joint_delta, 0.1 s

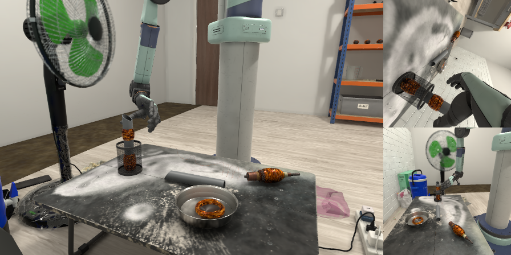R joints 89 106 -13 64 -84 -82 -72, 161 -474 410, 70 -64 -34, 64 76 -11, 91, tips 15 -6 124, 21 100 125, 4 99 125, -13 100 122, -28 99 105. Camera 989 -577 622, -91 33 -26, 34 94 1

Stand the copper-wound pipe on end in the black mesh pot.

R508450485586491477462499t500500500i500500500m500500500r500500500l500500500
